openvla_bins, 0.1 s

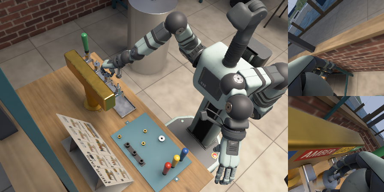R -198 -117 1281, -15 55 82, -91 -40 10, 25, tips 10 20 104, 21 59 105, 5 56 105, -8 36 46. L 224 210 723, -7 58 81, 8 -81 59, 81, tips 13 10 103, 18 -89 104, 3 -89 105, -11 -90 102. Base. Camera 1237, 7 -58 -81

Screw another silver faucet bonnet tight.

128 128 128 128 132 132 30 129 128 127 128 128 128 128 129 128 128 128 128 128 128 128 128 128 128 255 128 128 128 128 128 128 128 128 128 128 128 128 128 128 128
